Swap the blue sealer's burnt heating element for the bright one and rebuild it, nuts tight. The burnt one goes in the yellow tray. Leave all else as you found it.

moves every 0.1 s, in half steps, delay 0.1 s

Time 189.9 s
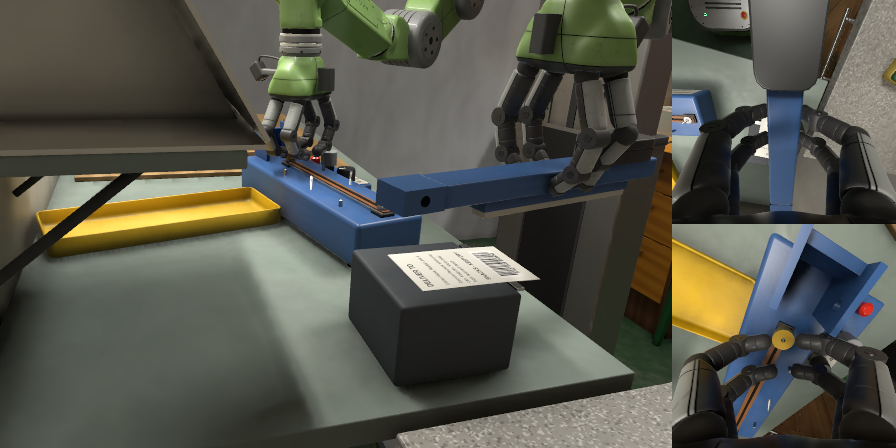C520 R488552465503600498560499580022t519481630i518519630m482516629r482484629e530511526 L550531382500600500553500415029t518522646i518477646m482477646r482522646e589491445

R483498495500624500500t500502500i500495500m500497501r500503500
R484498499500620500500t500503499i500497499m500497499r500503499
R496498503500544500500t500504498i500494497m500495497r500506497
R509498507500450500500t500507496i500492495m500492495r500508495
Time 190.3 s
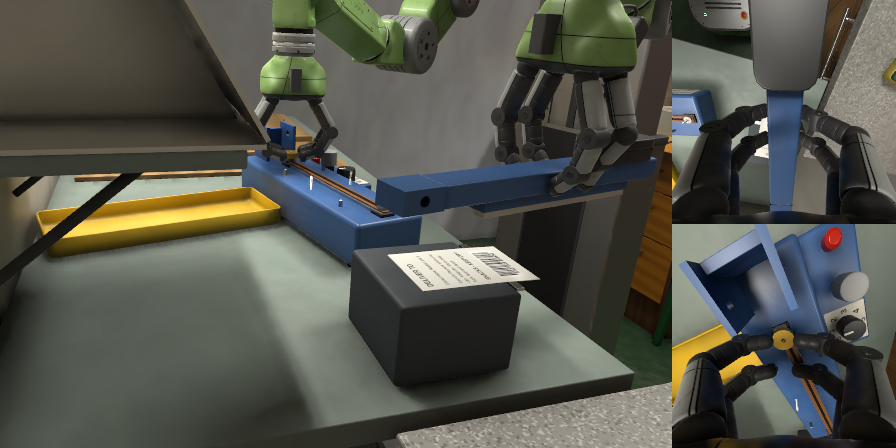C520 R484552463500600497600500506018t519483631i518517631m482515630r482485630e528513524 L550531382500600500553500415029t518522646i518477646m482477646r482522646e589491445

R518498509500392500500
R518500513500376500500t500505498i500494498m500497499r500503499
R517500516500374500500t500502499i500498499m500502501r500498501
R513500518500382498500t500499500i500501500m500505502r500496502
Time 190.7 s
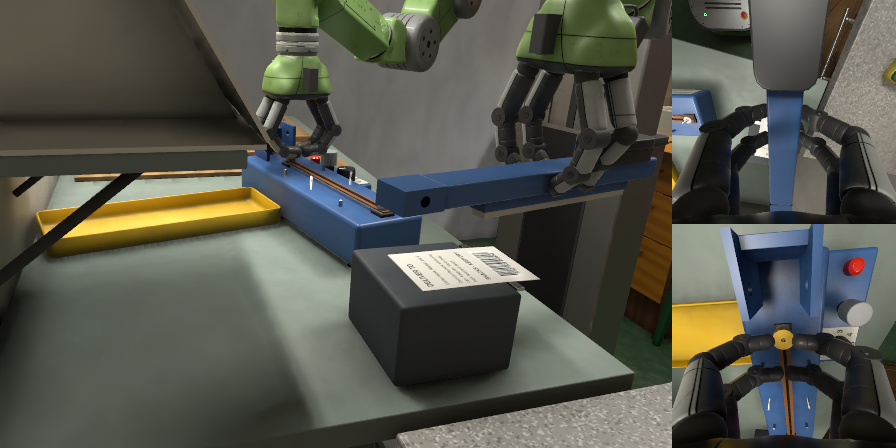C520 R487552464502600498581500559016t519484630i518516629m482508626r482492626e530512525 L550531382500600500553500415029t518522646i518477646m482477646r482522646e589491445

R506500509500456498500t500498500m500505502r500495502
R497500496498550500500t500498500i500502500m500504501r500496501
R490500489498608500500
R486498490500624500500t500502501i500500502m500501503r500499503
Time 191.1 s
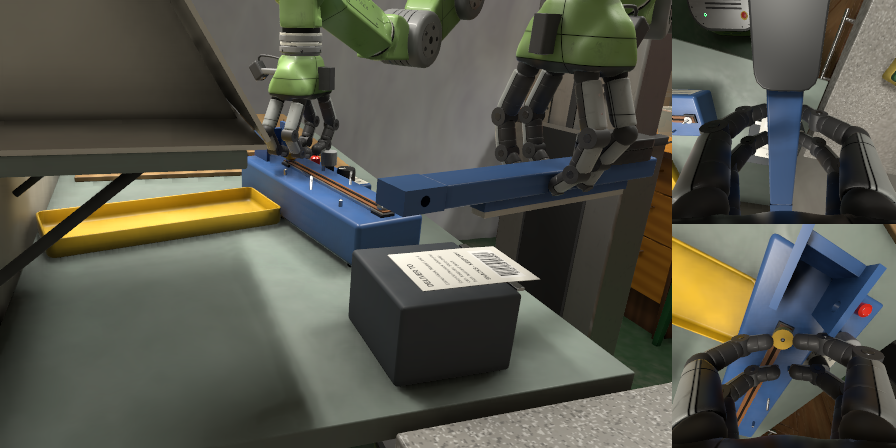C520 R488552465503600498559500580019t519482630i518517629m482513628r482487628e530511526 L550531382500600500553500415029t518522646i518477646m482477646r482522646e589491445

R483498497500626500500i500500501m500501502r500499502
R484498501500618500500t500506499i500496499m500497500r500503500
R494498503500544500500t500507497i500492496m500493496r500507496
R509498507500450500500t500508496i500490495m500491495r500509495
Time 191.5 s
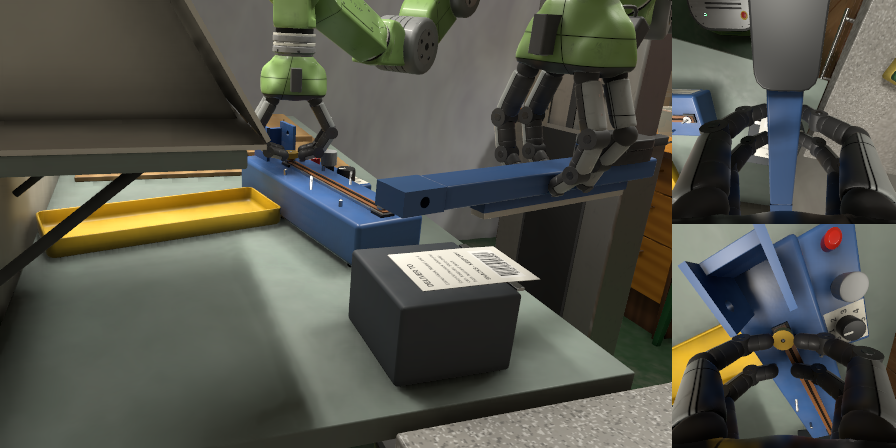C520 R484552463500600497600500506018t519483631i518517630m482514630r482486630e528513524 L550531382500600500553500415029t518522646i518477646m482477646r482522646e589491445

R520498509498392500500t500508496
R520500513500376500500t500507497i500491497m500496499r500503499
R517500516500374500500t500503499i500496499m500501501r500499501
R513500518500382500500t500499500i500501500m500503501r500497501
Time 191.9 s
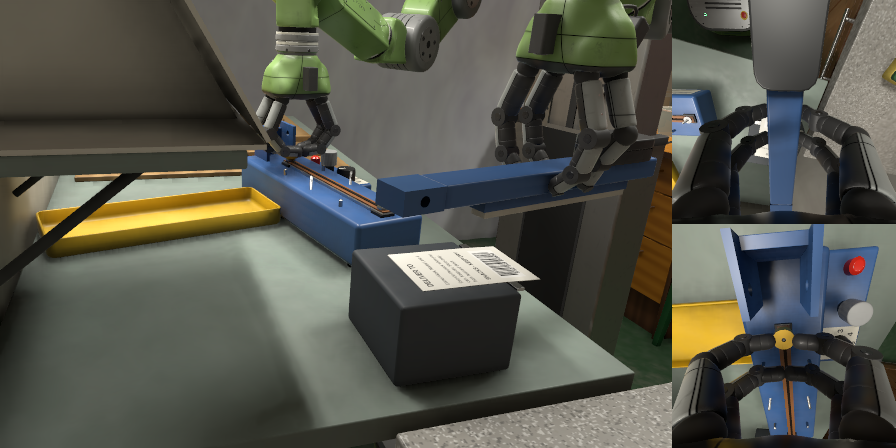C520 R486552464502600497581500559016t519485631i518516630m482507626r482493626e530512525 L550531382500600500553500415029t518522646i518477646m482477646r482522646e589491445

R506502509500456500500m500504501r500496501
R498502498500548500500t500498500i500503500m500504501r500496501
R490500491500608498500t500497500i500503500m500504500r500496500
R487500492498624500500t500502500i500499501m500504503r500496503
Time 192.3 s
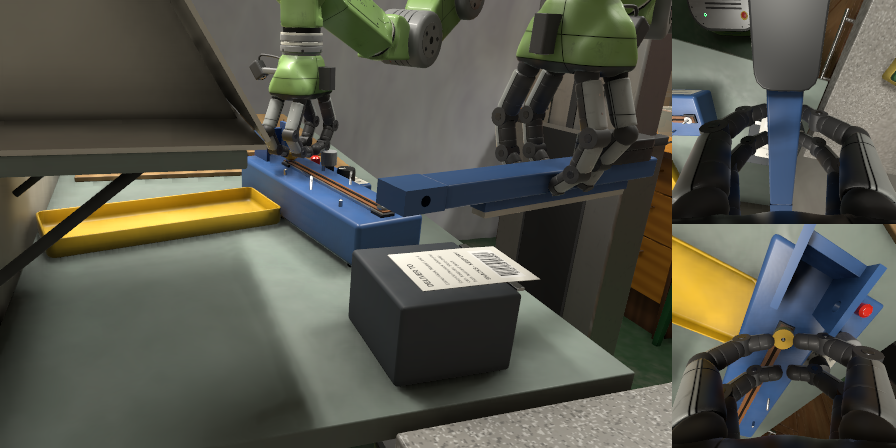C520 R488552465502600498559500581018t519483630i518517630m482510627r482490627e530511526 L550531382500600500553500415029t518522646i518477646m482477646r482522646e589491445

R483498497498626500500t500504499i500499500m500502502r500498502
R484498499500620500500t500506499i500495499m500497501r500503501
R496498503500544500500t500508497i500492496m500492497r500507497
R511498506500450500500t500508496i500490495m500491496r500509496
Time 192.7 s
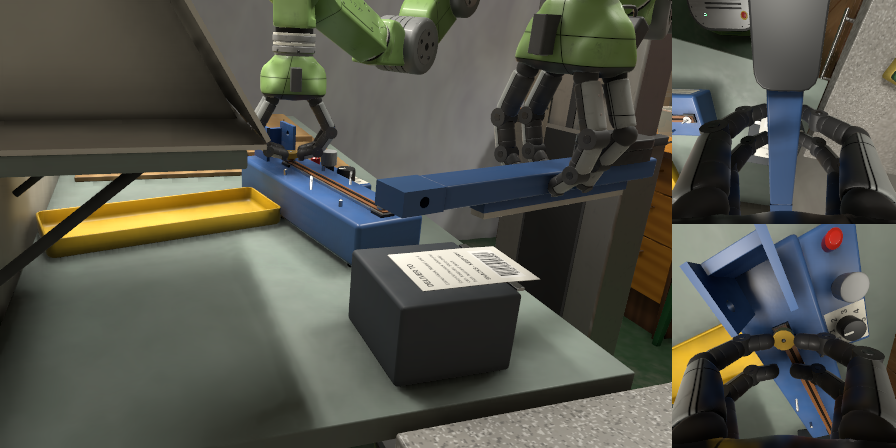C520 R484552463500600497600500500017t519484631i518517630m482512629r482488629e528513524 L550531382500600500553500415029t518522646i518477646m482477646r482522646e589491445

R520498509500392500500i500491496
R520500511500376500500t500506497i500494497m500498499r500502499e505496505
R517500516500374500500t500503499i500497499m500501500r500499500
R515500518500380498500t500499500i500501500m500502501r500498501
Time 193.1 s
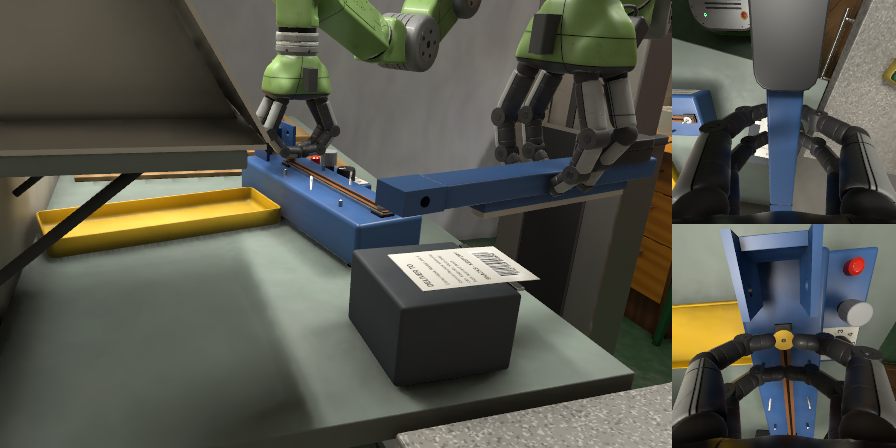C520 R486552464502600498581500558016t519485631i518516629m482507627r482494627e530512525 L550531382500600500553500415029t518522646i518477646m482477646r482522646e589491445

R508500509500454498500m500502501r500497501
R498500498500550500500t500498500i500502500m500503501r500497501
R490500491500610500500t500498500i500503500m500503500r500496500
R487500492498624500500t500502500i500498500m500499500r500502500
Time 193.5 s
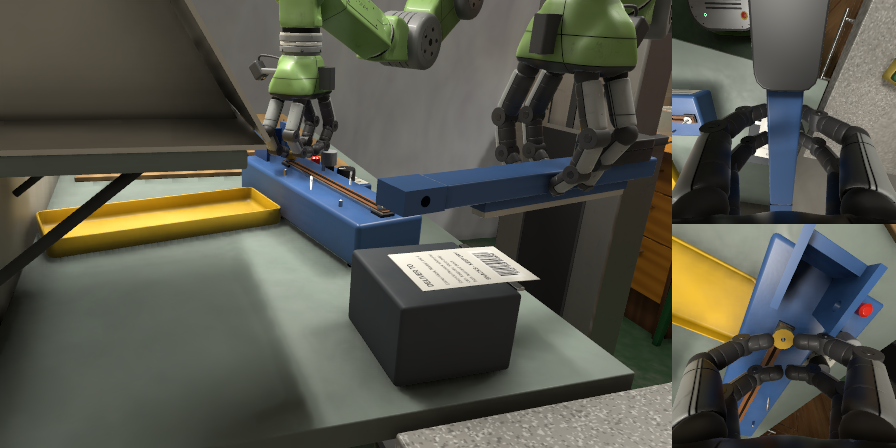C520 R487552465503600498568500574019t519482631i518518629m482509628r482490628e530512525 L550531382500600500553500415029t518522646i518477646m482477646r482522646e589491445

R483498497498624500500t500504500i500496500
R484498501500618500500t500505499i500494500r500503500
R494498503500544500500t500505499
R509498505500450500500
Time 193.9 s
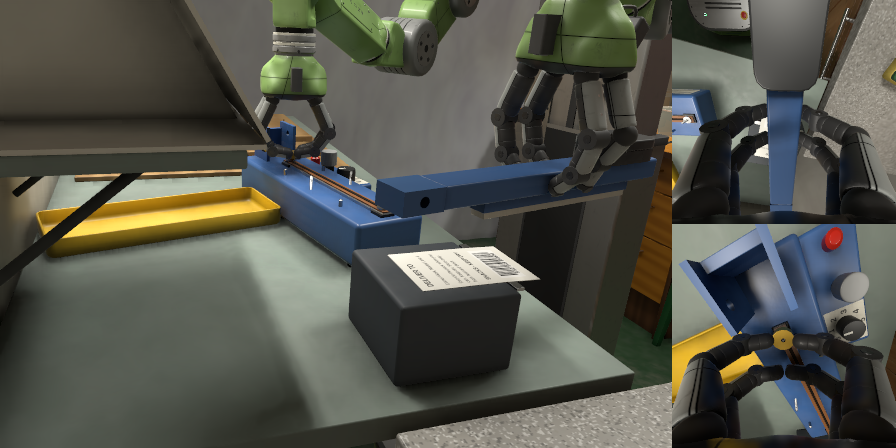C520 R484552463500600497600500507017t519483632i518516630m482508628r482492628e528514524 L550531382500600500553500415029t518522646i518477646m482477646r482522646e589491445

R518498509500392500500i500495499
R518500513500378500500t500503498m500501500r500499500
R517500516498376500500t500499498i500499498m500504500r500496500
R513500518498380500500i500500498
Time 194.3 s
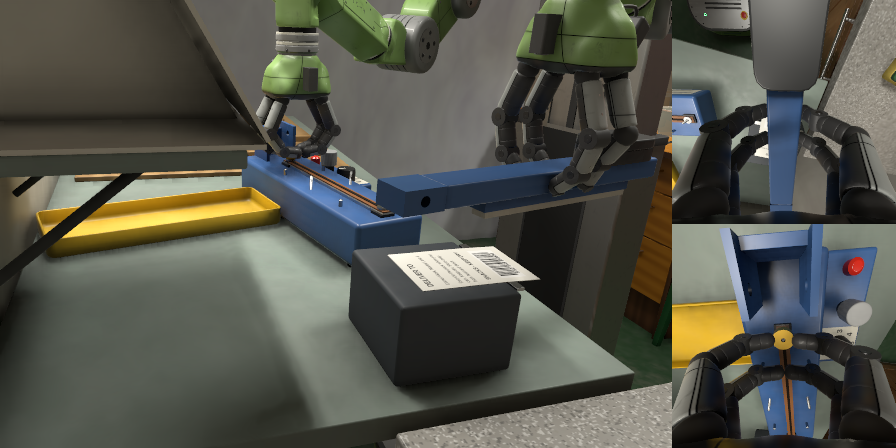C520 R487552464502600498581500558016t519484632i518516631m482508628r482492628e529512525 L550531382500600500553500415029t518522646i518477646m482477646r482522646e589491445

R506500509500454500500t500499498
R495500497500550500500t500499498i500500499r500498500
R490498489500610500500
R486498490500624500500t499503500i500502502m500502503r500498503
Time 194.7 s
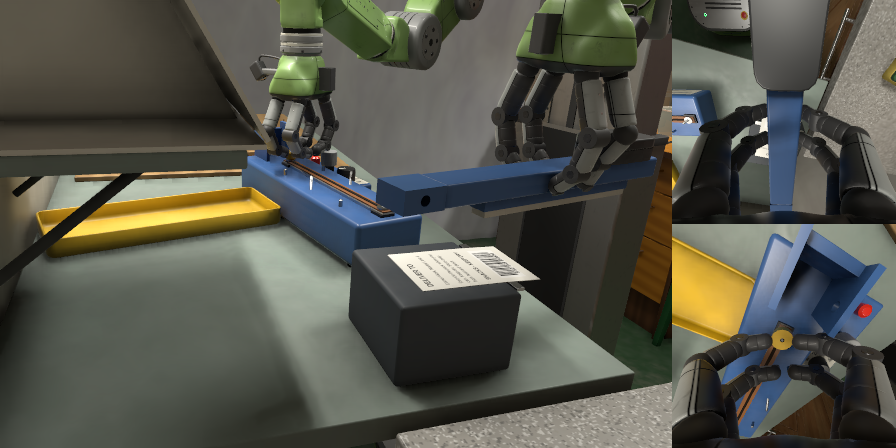C520 R488552465503600498559500580019t519481630i518516629m482512628r482488628e530512526 L550531382500600500553500415029t518522646i518477646m482477646r482522646e589491445

R483498495498626500500t499505500i500498500m500500501r500500501
R484498499498618500500t500506500i500496499m500498500r500503500
R495498505500544500500i500494498m500497499
R509498507500450500500m500497499
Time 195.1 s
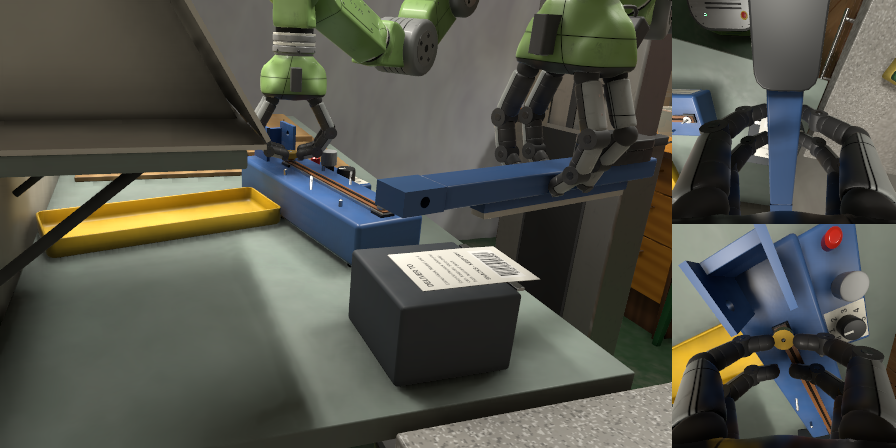C520 R484552463500600496600500506017t518484630i518516629m482512629r482488629e528514524 L550531382500600500553500415029t518522646i518477646m482477646r482522646e589491445

R518500509500392500500
R520502513500376500500t500503499i500496499
R517502517500372500500t500501499i500498499m500501500
R513502518500378498500t500500499i500501500r500499500
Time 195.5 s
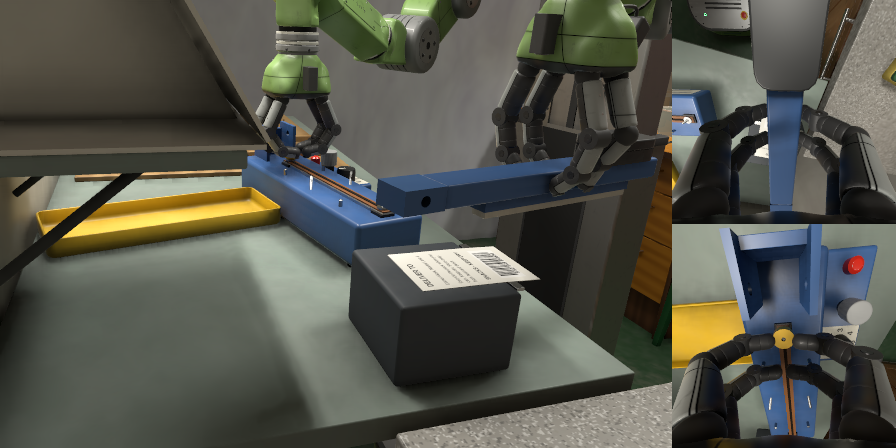C520 R487552464502600497582500558016t519484630i518516629m482509628r482490628e529512525 L550531382500600500553500415029t518522646i518477646m482477646r482522646e589491445

R506502509500452498500t500499500m500502500r500498500
R498502498500548500500t500498500i500502500m500503500r500497500
R490500491500608500500t500497500i500503500m500503500r500497500
R487500492498622500500t500501500i500500501m500503502r500497502
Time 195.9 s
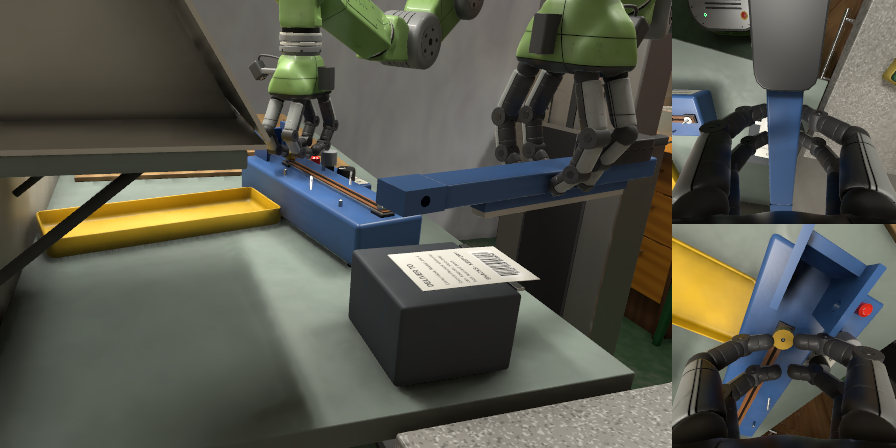C520 R488552465503600498560500580018t519483630i518517629m482511628r482489628e530511526 L550531382500600500553500415029t518522646i518477646m482477646r482522646e589491445

R483498497498624500500t500503500i500500501m500501502r500499502
R484498501500618500500t500506499i500495499m500496500r500504500
R494496503500546500500t500507497i500492496m500492496r500508496
R511498504500450500500t500508496i500491495m500491495r500509495
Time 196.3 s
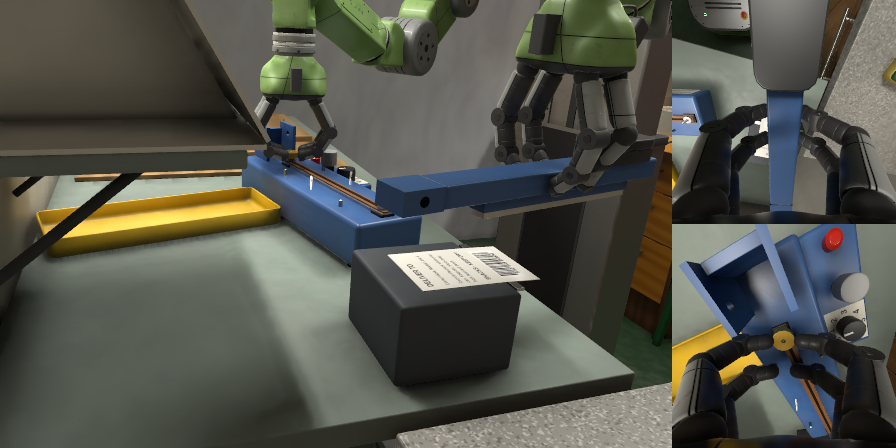C520 R484552463500600497600500506018t519483630i518518630m482513630r482487630e528514524 L550531382500600500553500415029t518522646i518477646m482477646r482522646e589491445

R520498509500390500500t500508497i500490496m500493497r500507497
R520498511500376500500t500507497i500492497m500497499r500503499
R516500514500378500500t500503499i500497499m500499500r500501500
R515500516500386500500t500500499i500500499m500502500r500498500
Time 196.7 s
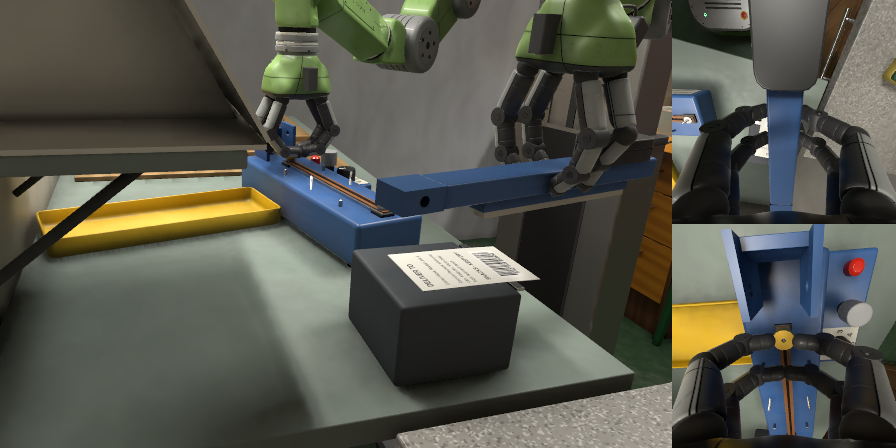C520 R486552464502600498581500559016t519485630i518516629m482506627r482494627e529512525 L550531382500600500553500415029t518522646i518477646m482477646r482522646e589491445

R510500513500422500500t500498499i500501499m500503500r500497500
R506502509500464498500t500497500i500502500m500503500r500497500
Rt500497500i500503500m500503500r500497500
hold
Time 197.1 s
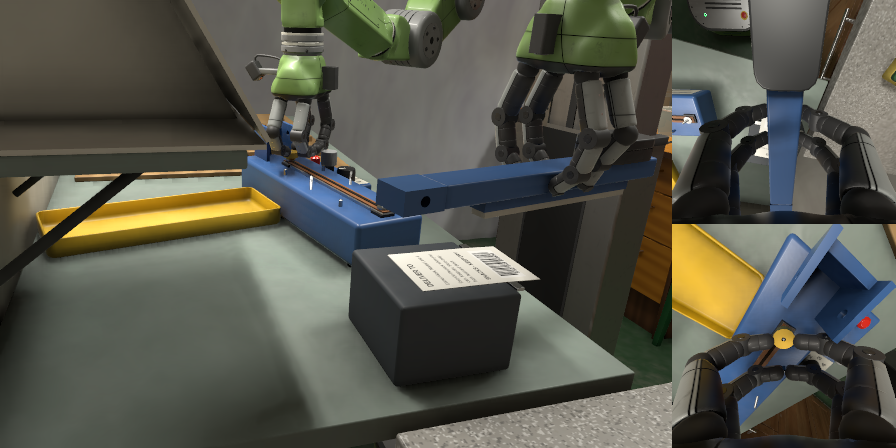C520 R488552466503600499536500593019t519483630i518517629m482509627r482491627e531510527 L550531382500600500553500415029t518522646i518477646m482477646r482522646e589491445

R500498502500504500500i500501500r500498500
R498496498500538500500i500499500m500502500
R495496493498582500500t500501501i500499501m500506502r500494502
R489496492498612502500m500507503r500494503
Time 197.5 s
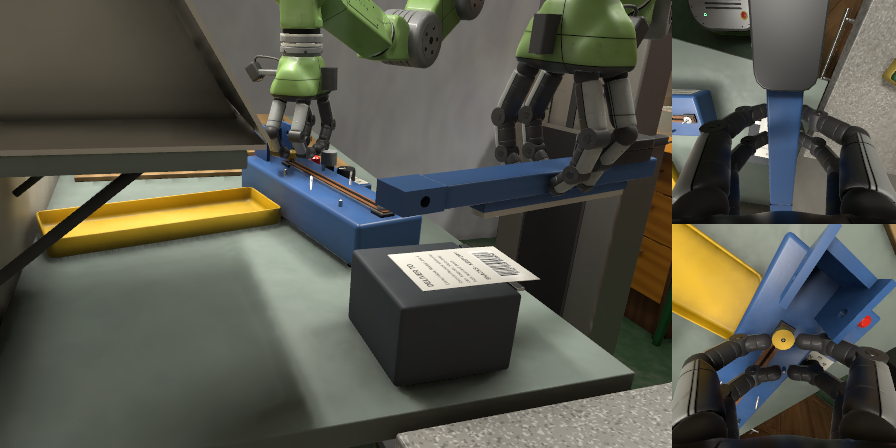C520 R488552466504600499545499589022t519481630i518519629m482511627r482489627e530511526 L550531382500600500553500415029t518522646i518477646m482477646r482522646e589491445

R485498492500622502500t499503500i500500501m500502503r500498503
R483498495500624500500t499502500i500496501m500499502
R484498499500618500500
R494498503500544500500t500501500i500499500m500499500r500501500
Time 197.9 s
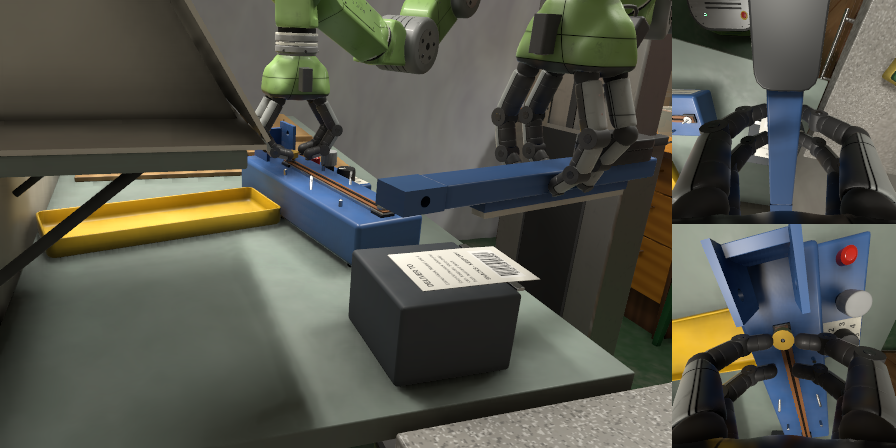C520 R485552463501600497596500526020t518483630i518518630m482515630r482485630e529513524 L550531382500600500553500415029t518522646i518477646m482477646r482522646e589491445

R509498505498450500500t500504498i500497498m500497498r500503498
R518498509498390500500t500507497i500493496m500493496r500507496
R518498513500376500500i500492496m500493496r500508496
R517500516500376500500t500502499i500497499m500499500r500501500
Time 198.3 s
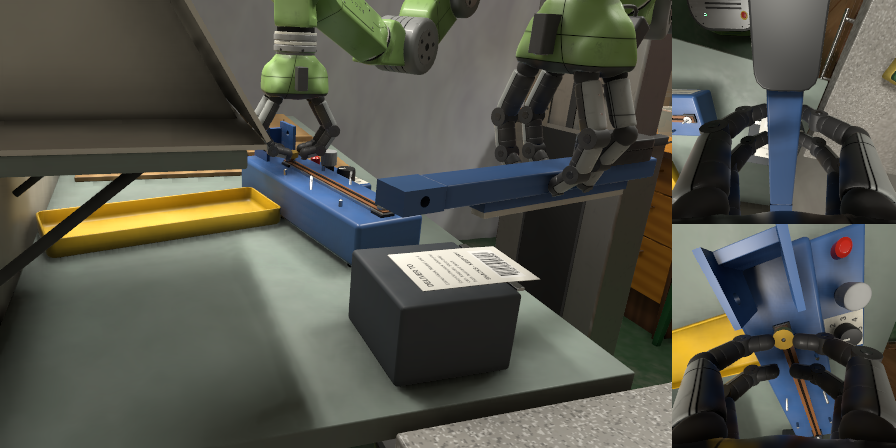C520 R486552464501600497592500539017t518484630i518516630m482512629r482488629e529513525 L550531382500600500553500415029t518522646i518477646m482477646r482522646e589491445

R513500516500382500500t500499500i500501501m500505503r500495503
R506500509500456500500t500498500i500502501m500507503r500492503
R497500496500550500500t500497501i500503501m500506502r500493502
R490500491500608500500m500504501
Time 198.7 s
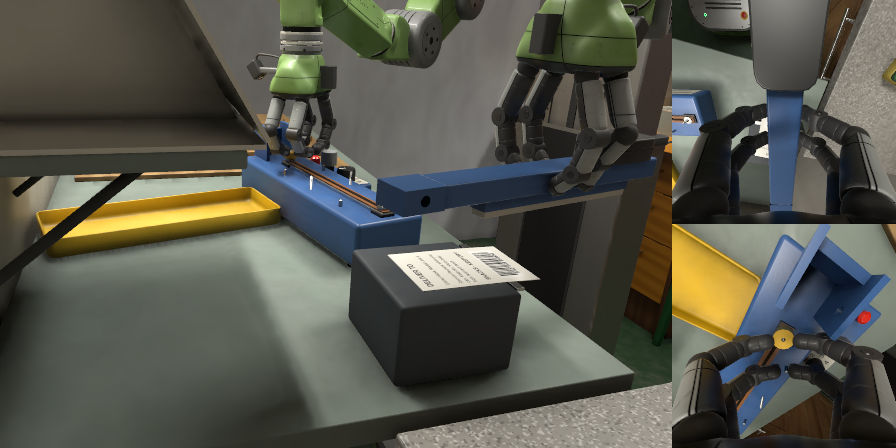C520 R488552466503600498546500589018t518483630i518517630m482513630r482487629e530511527 L550531382500600500553500415029t518522646i518477646m482477646r482522646e589491445

R486500490500624500500t500502500i500498500m500500501r500501501
R483498495498624500500t500504499i500498499m500499500r500501500
R484498501498618500500t500506498i500495498m500495498r500505498
R495498505500544500500t500507497i500492496m500492496r500508496
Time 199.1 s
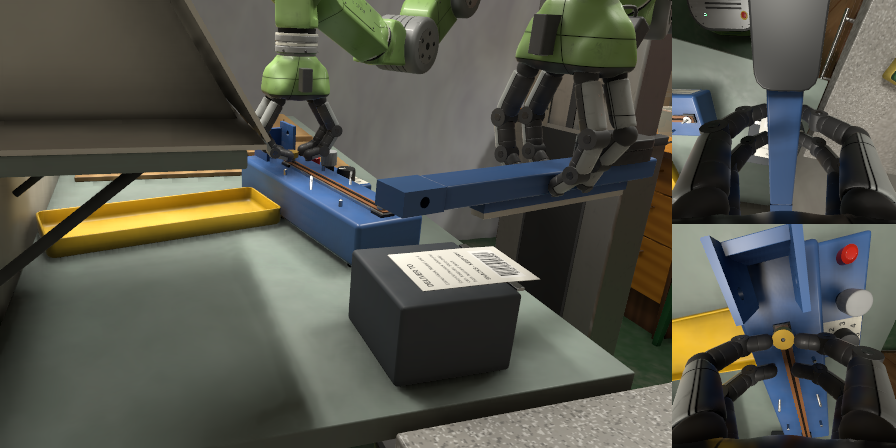C520 R485552463501600497596500527019t518483631i518517631m482515631r482485630e529513525 L550531382500600500553500415029t518522646i518477646m482477646r482522646e589491445

R509498507500450500500t500507497i500490495m500491495r500509495
R520498509500392500500r500506497
R520500511500376500500i500491497m500496499
R517500516500374500500t500503499i500497499m500501501r500499501
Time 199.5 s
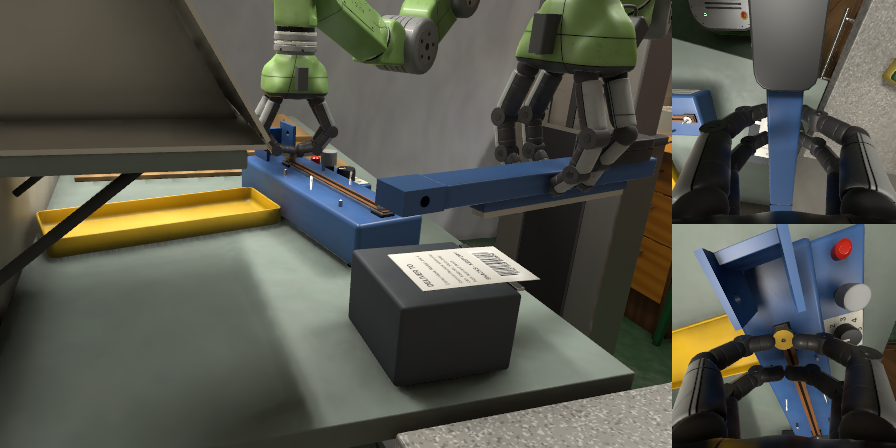C520 R486552464501600497592500539016t518484631i518516630m482507626r482493626e529513525 L550531382500600500553500415029t518522646i518477646m482477646r482522646e589491445

R513500518500380498500t500500499i500501500m500503501r500497501
R506502509500456498500t500499499i500502500m500504501r500497501
R497500496500550500500t500498500i500503500m500504501r500496501
R490500491500608500500t500497500i500503500m500504500
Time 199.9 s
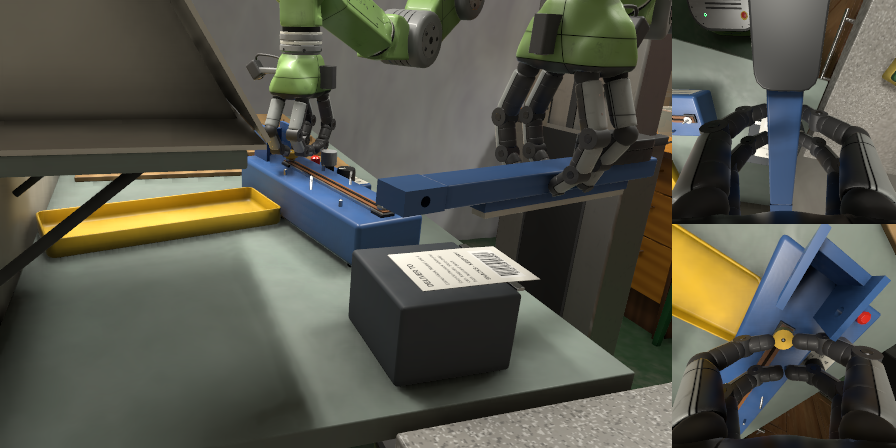C520 R488552466503600499546500589017t518484630i518516630m482509627r482491627e530510526 L550531382500600500553500415029t518522646i518477646m482477646r482522646e589491445

R487500492498624500500t500502501i500499501m500504503r500496503
R483498497498626500500t500503500i500499500m500502502r500498502
R484496499500618500500t500506498i500495498m500497500r500503500
R496498503500544500500t500506497i500494497m500494498r500505498
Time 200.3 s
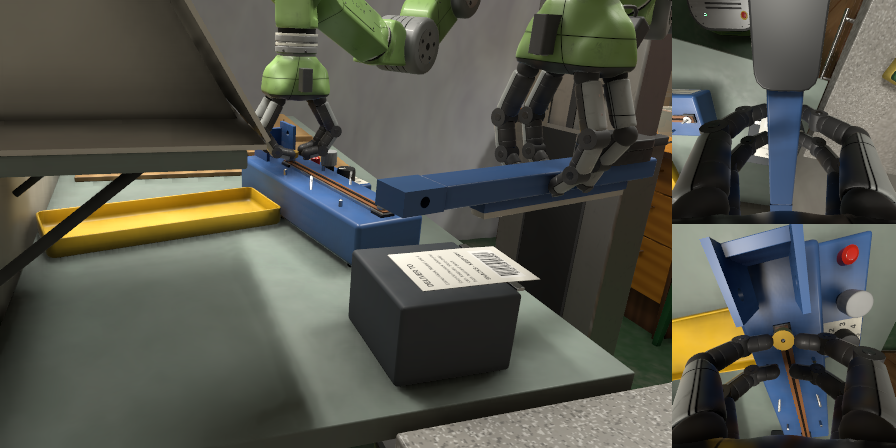C520 R485552463501600497599500516019t518483631i518518630m482513630r482487629e528513524 L550531382500600500553500415029t518522646i518477646m482477646r482522646e589491445

R511498506500450500500m500494498r500506498
R520498509500392500500t500504499i500496499m500498500r500502500
R520500511500378500500
R517500516500374500500t500502499i500499500m500501500r500499500
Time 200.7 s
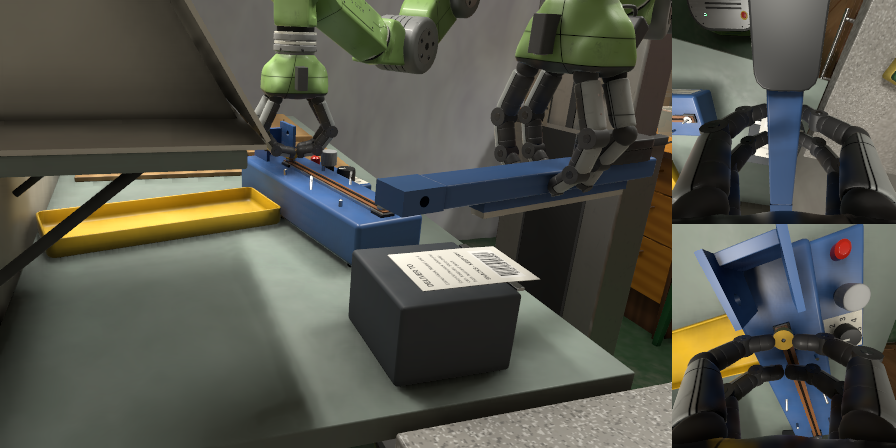C520 R486552464501600497592500539016t518484630i518516629m482508628r482492628e529512525 L550531382500600500553500415029t518522646i518477646m482477646r482522646e589491445

R513502518500380498500t500499500i500501500m500501500r500499500e506494509
R506502509500454498500i500502500m500502500r500498500
R497500496500550500500t500498500i500503500m500503500r500497500
R490500491500608500500t500497500i500503500m500504500r500496500
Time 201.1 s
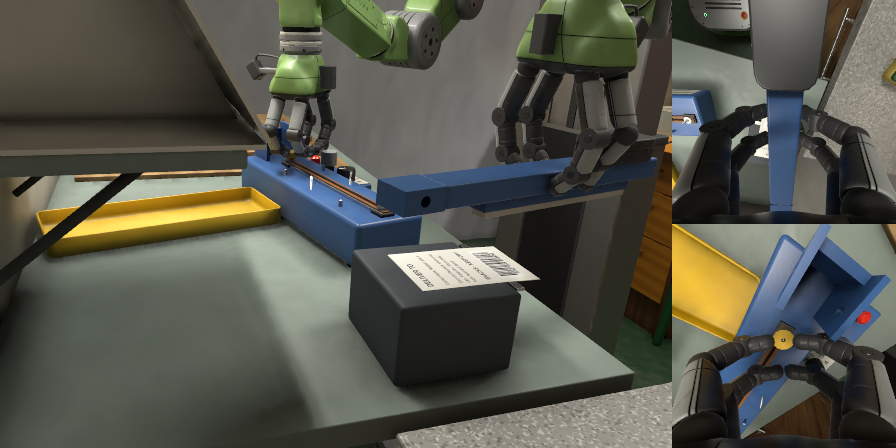C520 R488552466503600499546500589018t518483630i518517629m482509628r482491628e530511526 L550531382500600500553500415029t518522646i518477646m482477646r482522646e589491445

R487498492498624500500t500502500i500500501m500504502r500496502
R485498496498624500500i500497501
R484498499500618500500t500503500r500498502
R494498503500546500500i500496501m500501501
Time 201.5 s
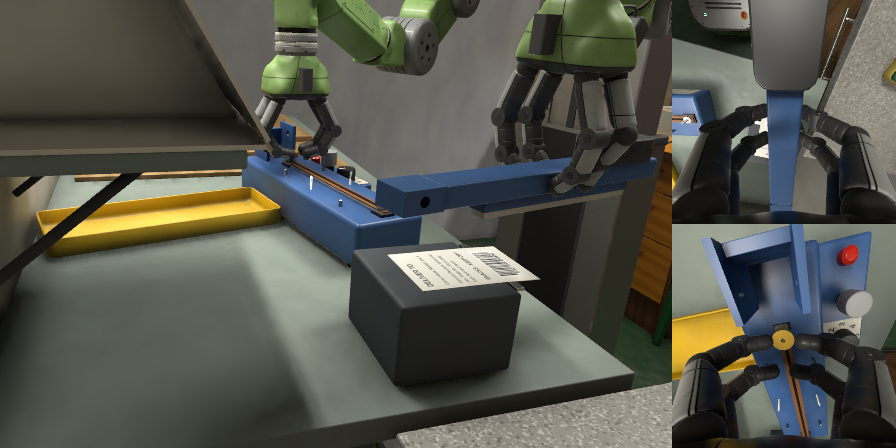C520 R485552463501600497596500527019t518483631i518518630m482513630r482487630e529514525 L550531382500600500553500415029t518522646i518477646m482477646r482522646e589491445

R509498507500450500500t500504499i500498499m500497499r500503499
R518498509500392500500t500506498i500494497m500493497r500507497
R520500511500376500500t500507497i500493496m500492496r500508496 Lt501467483i499545473m499546472r499454472
R517500516500376500500t500502499i500497499m500499500r500501500 Li499545473m499546472r499454472
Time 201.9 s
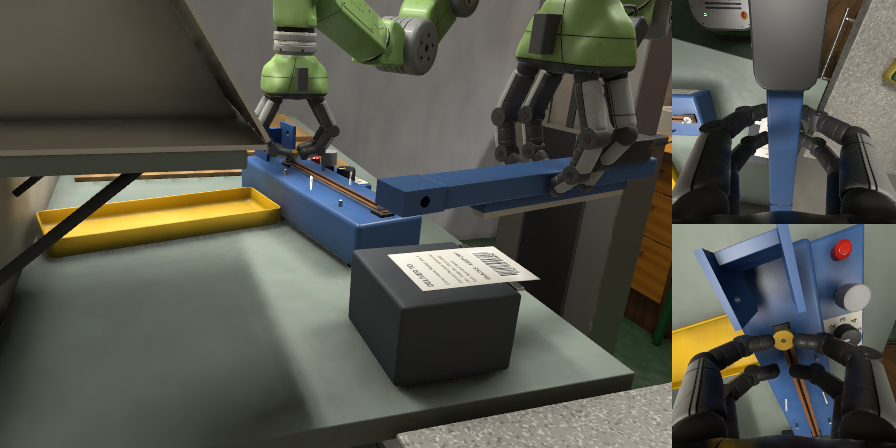C520 R486552464501600497592500539016t518484631i518516630m482511629r482489629e529513525 L550531382500600500553500415029t518522646i518477646m482477646r482522646e589491445

R515500516500382500500t500499500i500501501m500506502r500494502 Li499545473m499546472r499454471
R508500509500456500500t500498500i500502501m500508503r500492503 Li499545473m499546472r499454471
R497500496500550500500t500497500i500503501m500507502r500493502 Li499545473m499546472r499454471
R489500492498608500500t500497500
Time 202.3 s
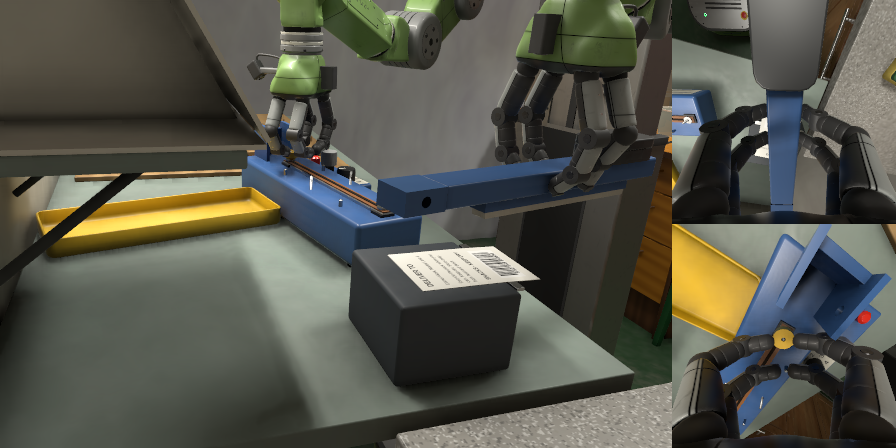C520 R488552466503600499546500589018t518483631i518517630m482512629r482487629e530511526 L550531382500600500553500415029t519522646i518477646m482477646r482522646e589491445

R485498492498624500500t500503500i500498500m500500501r500500501
R483498497498626500500t500504499i500497499m500498499r500502499
R484498499500618500500t500507498i500494498m500494498r500506498
R496498503500544500500t500507496i500491495m500491495r500509495
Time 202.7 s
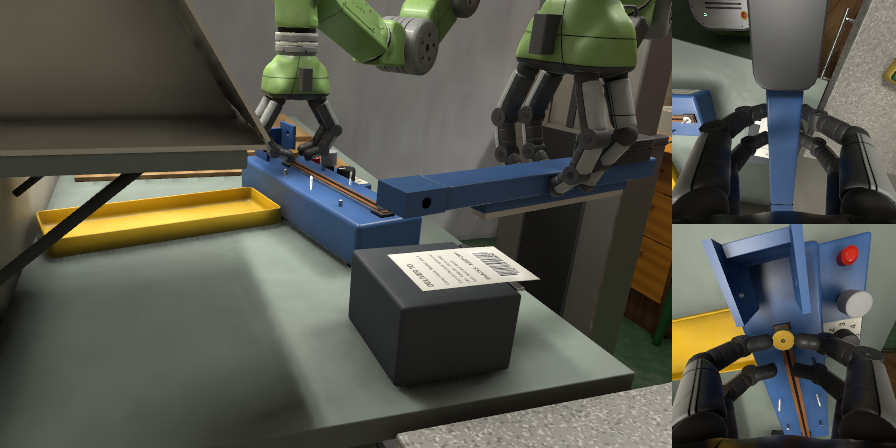C520 R485552463501600497596500526019t518483631i518517631m482515631r482485631e529514525 L550531382500600500553500415029t519522646i518477646m482477646r482522646e589491445

R511498504500450500500t500508497i500490495m500491496r500509496
R518498509500392500500i500490495
R520500511500376498500t500507497i500492496
R517500516500374498500t500503499i500496499m500501500r500499500
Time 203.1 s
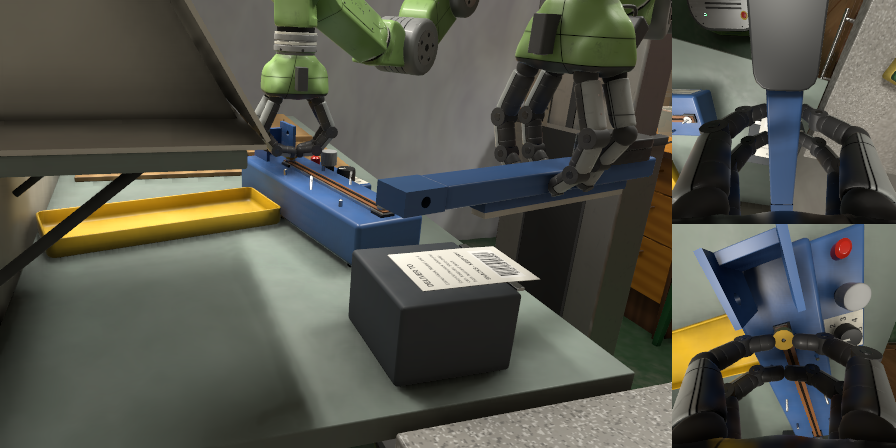C520 R486552464501600497592500539016t518484631i518516630m482507626r482493627e529513525 L550531382500600500553500415029t519522646i518477646m482477646r482522646e589491445

R515500518500382498500t500499499i500501500m500502500r500498500
R506500509500456500500t500498499m500503500r500497500
R497502496500550500500t500498500i500502500m500503501r500497501
R490500491498608500500t500497500i500503500m500504500r500496500
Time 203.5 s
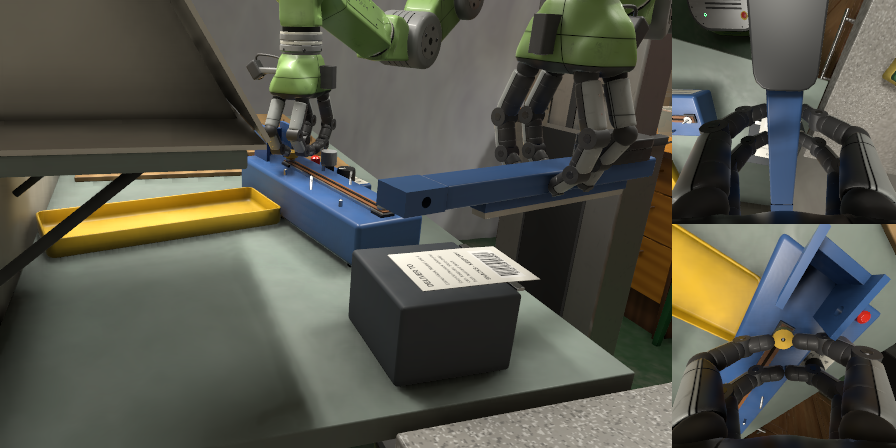C520 R488552466503600499546500589017t518483630i518516630m482508627r482492627e530511526 L550531382500600500553500415029t519522646i518477646m482477646r482522646e589491445

R487498492498624500500t501502501i500501501m500505504r500495504
R483498497500626500500t501505499i500496499m500500502r500500502
R484498499500618500500t500509497i500492497m500495499r500505499
R494498503500544500500t500509496i500489495m500490496r500510496
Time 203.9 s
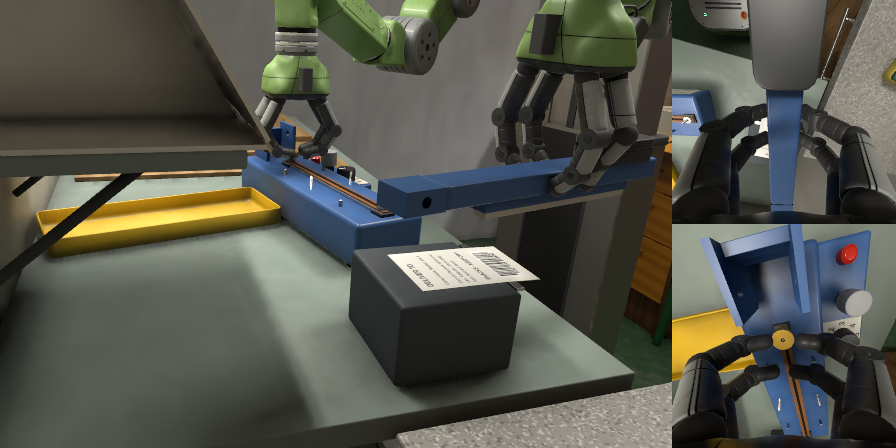C520 R485552463501600497597500526019t519483631i518518630m482513629r482487629e529513524 L550531382500600500553500415029t519522646i518477646m482477646r482522646e589491445

R511498506500450500500i500491496
R520498509500392500500t500507497m500496499r500504499
R520500513500378500500t500505498i500494498m500499500r500501500
R517500516500376500500t500502499i500498499
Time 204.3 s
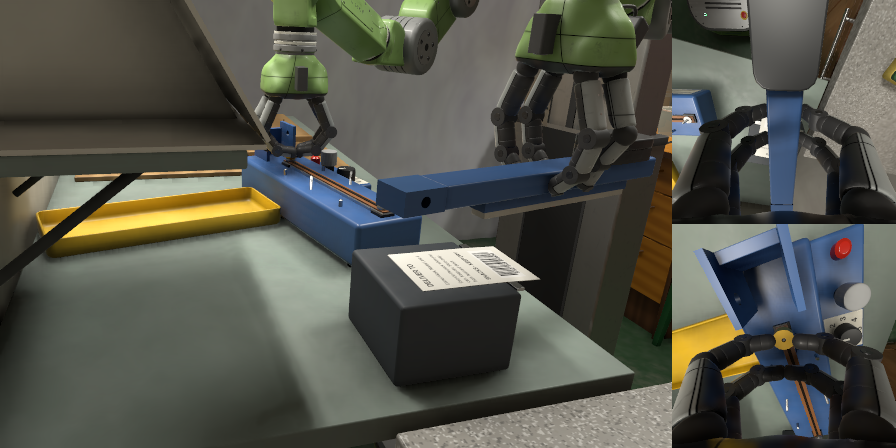C520 R486552463501600497592500538016t518485631i518516630m482506627r482494627e529513525 L550531382500600500553500415029t519522646i518477646m482477646r482522646e589491445

R515500518500384498500t500500499i500501500m500500499r500500499
R510500515500420498500t500499500m500501500r500499500
R503502508500466500500t500498500i500503500m500502500r500498500
Rt500498500i500503500m500503500r500497500
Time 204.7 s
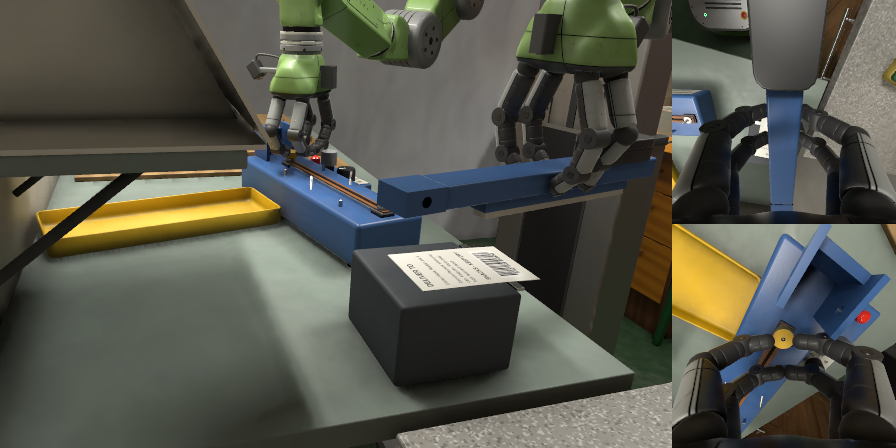C520 R488552466503600499540500592017t518483630i518517630m482507627r482493627e530510526 L550531382500600500553500415029t519522646i518477646m482477646r482522646e589491445

R501500504t500496500i500504500m500503500r500497500
R503498504498500500500
R500498502498516500500t500499500i500501500m500504500r500496500
R495498497500558500500t500501500i500498501m500507502r500493502
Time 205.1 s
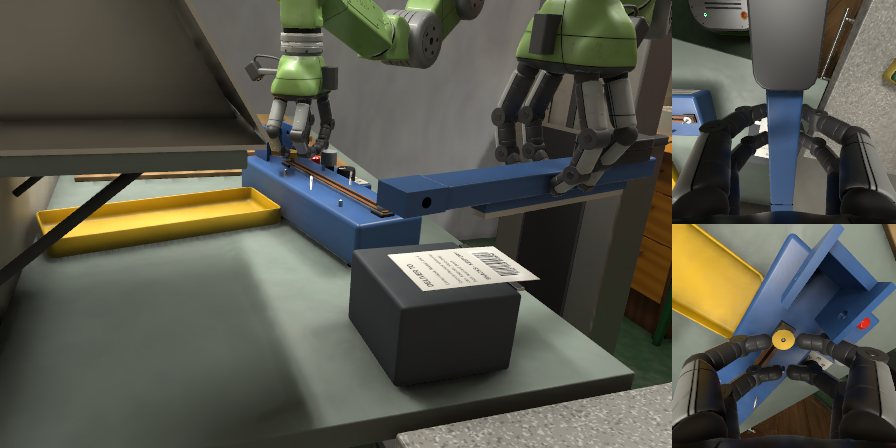C520 R488552466503600499537500593025t518480631i518520630m482510627r482490628e531511527 L550531382500600500553500415029t519522646i518477646m482477646r482522646e589491445

R490496491500598500500m500507502r500493502
R488496490500618500500m500505502r500495502
R485498492498622500500t500505500i500497500m500499502r500501502
R483498497498624500500t500503500i500499500m500500501r500500501
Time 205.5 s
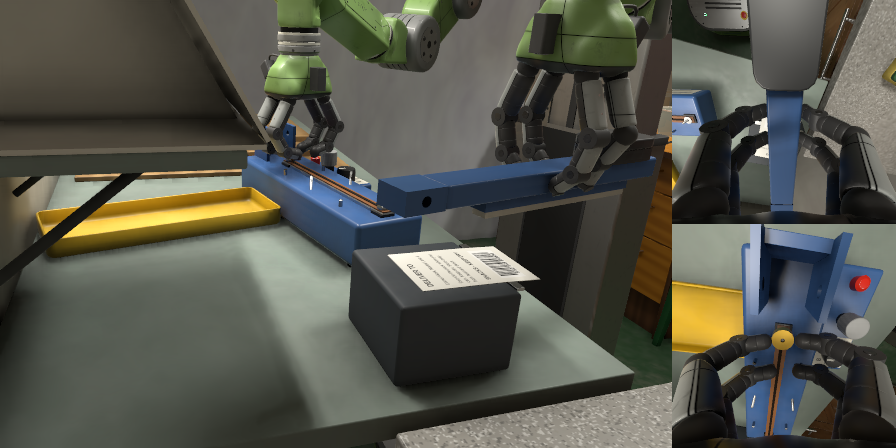C520 R487552464502600498582500557022t518481631i518519631m482517629r482483629e529512525 L550531382500600500553500415029t519522646i518477646m482477646r482522646e589491445

R488498502500588500500t500504499i500496498m500496499r500504499
R503498506500496500500t500505497i500493496m500493496r500507496
R515498508500416500500t500507496i500490495m500491495r500509495
R520498511500380500500t500504498i500494498m500496498r500504498
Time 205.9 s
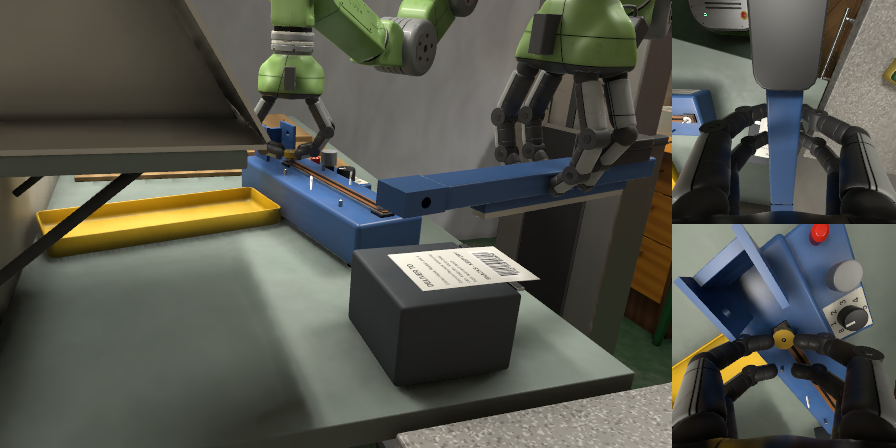C520 R484552463500600497600500509017t518484630i518517630m482514629r482486629e528513524 L550531382500600500553500415029t519522646i518477646m482477646r482522646e589491445

R518500513500374500500t500503499i500496499m500500501r500500501
R515500516500376500500t500501500i500499500m500504502r500496502
R510500515500412500500t500499500i500501500m500504502r500496502
R501502504500504500500t500498500i500502500m500504501r500496501
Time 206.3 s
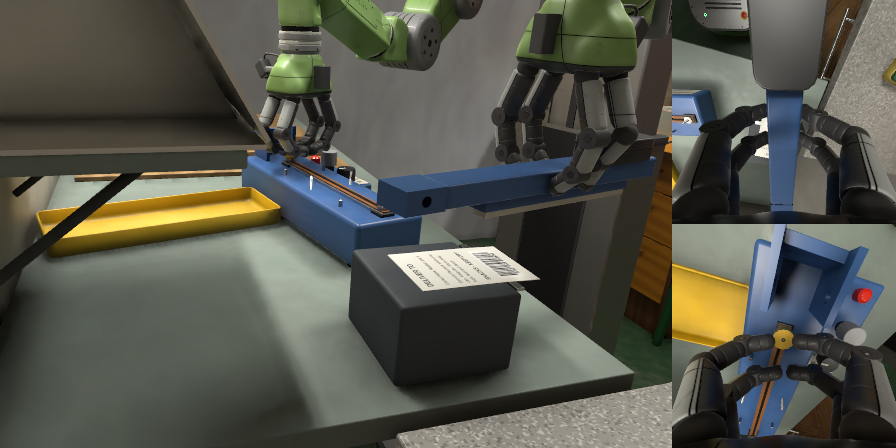C520 R488552465502600498557500582016t518484630i518516629m482510628r482490628e530511526 L550531382500600500553500415029t519522646i518477646m482477646r482522646e589491445

R493502493500584498500t500498500
R488500490500620500500i500501500m500502500r500498500
R485498492500624500500t500502500i500497501m500500502r500500502
R484498499498624500500t500505499i500498499m500499500r500501500
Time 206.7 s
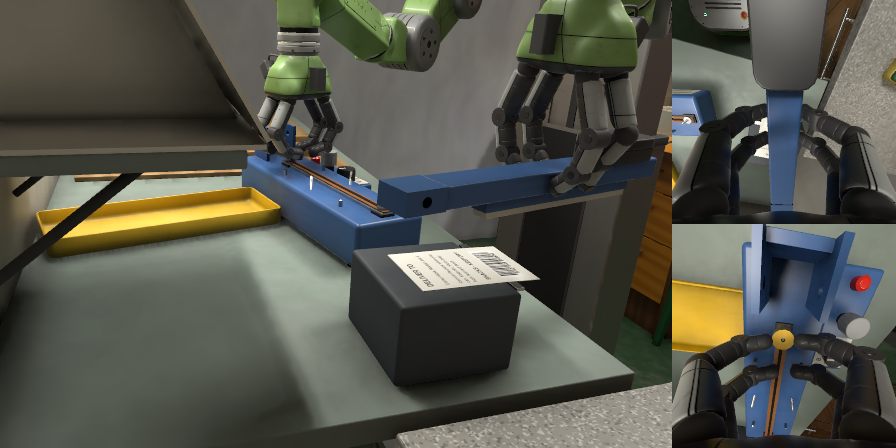C520 R487552464502600498582500557020t518481630i518518629m482514629r482486629e529512525 L550531382500600500553500415029t519522646i518477646m482477646r482522646e589491445

R488496502498588500500t500507498i500494498m500495498r500506498
R503498504500496500500t500508496i500491495m500491495r500509495
R515498506500416500500
R520500511500382500500t500508497i500490496m500495498r500505498
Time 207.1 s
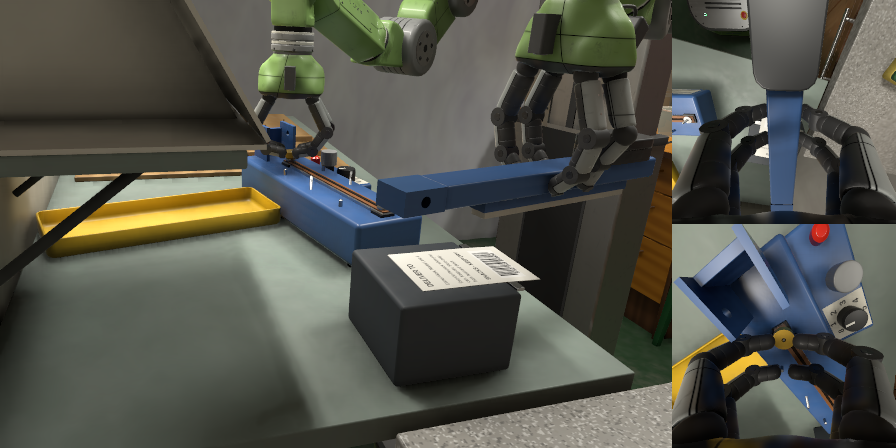C520 R484552463500600497600500509016t518484630i518516629m482510627r482490627e528513524 L550531382500600500553500415029t519522646i518477646m482477646r482522646e589491445

R519500515500376500500t500505498i500494498m500499500r500501500
R515500518500374500500t500501500i500499500m500502501r500498501e505494507
R510500515500412500500t500499500i500501500m500503501r500497501
R503500504500504498500t500498500i500502500m500504501r500496501
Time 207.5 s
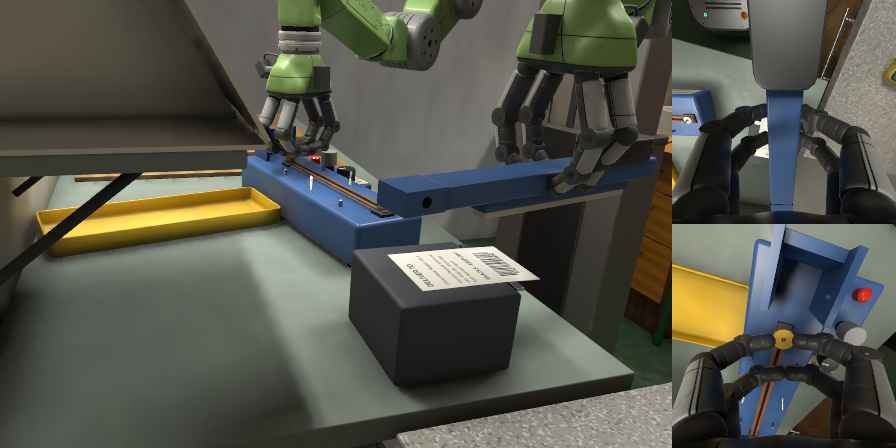C520 R488552465502600498557500582016t518484631i518516630m482507626r482493626e530511526 L550531382500600500553500415029t519522646i518477646m482477646r482522646e589491445

R493502495500584498500t500497500i500503500m500504501
R487500492500620500500i500502500m500503500r500497500
R485500492500624500500t500503500i500496501m500503503r500496503
R483498497498624500500t500505499i500498500m500500502r500499502
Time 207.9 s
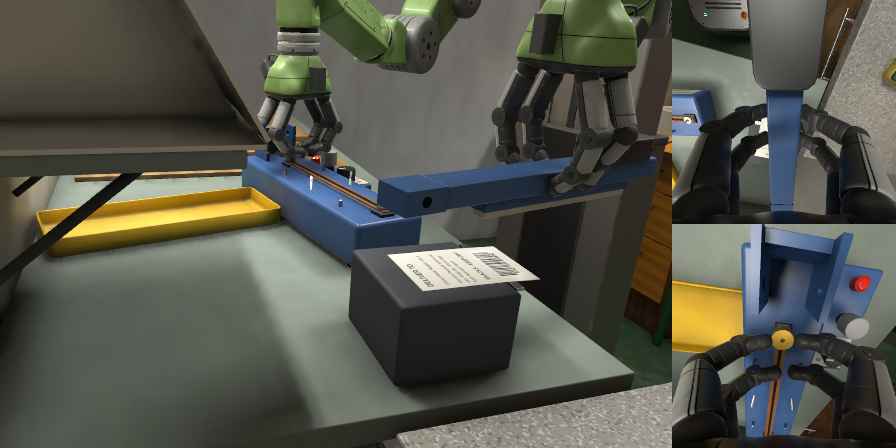C520 R487552464502600498582499557022t518481631i518519630m482511627r482489627e529513525 L550531382500600500553500415029t519522646i518477646m482477646r482522646e589491445

R488496502498588502500t500507498i500495498m500496500r500504500
R503498506500498500500t500508496i500492495m500492496r500509496
R515498508500416500500t500508496i500491495m500492496
R520498511500380500500i500491497m500495498
